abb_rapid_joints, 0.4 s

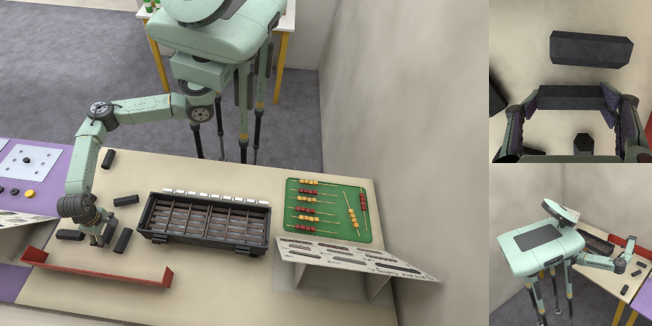R joints 59 92 -92 91 -88 88 -74, 766 -130 20, 0 0 -100, 96 28 0, 89. Torso joints 605. Base. Camera 864 457 985, -52 -21 -83, -40 92 2
MoveAbsJ [58.7,92.5,-92.2,90.8,-87.7,88.0,-74.3], vmax, fine, tool0;
g_MoveTo 89.3;
Set_torso [605.4];
Set_base [0.0,0.0,0.0];

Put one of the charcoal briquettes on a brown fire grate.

MoveAbsJ [58.6,97.0,-87.9,91.1,-83.1,92.2,-73.5], vmax, fine, tool0;
g_MoveTo 79.6;
Set_base [-0.1,0.1,0.0];
